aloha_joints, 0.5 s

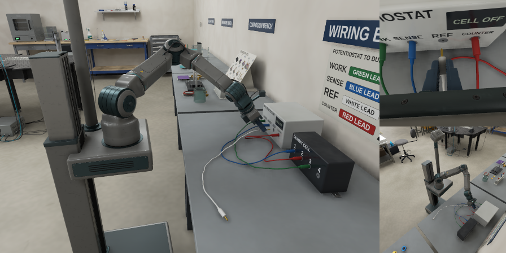R joints -48 65 -70 111 -66 -45 -74, 678 -8 910, 62 -5 -78, -9 -100 -1, 11. Torso joints 529. Base. Camera 140 -969 1375, 19 90 -40, 98 -21 -1
[-0.845, 1.141, -1.224, 1.929, -1.154, -0.781, -1.288, 0.10, 0.529, 0.000, 0.000, 0.000]

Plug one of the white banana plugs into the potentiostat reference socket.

[-0.833, 1.149, -1.216, 1.901, -1.166, -0.760, -1.252, 0.00, 0.529, 0.000, 0.000, 0.000]
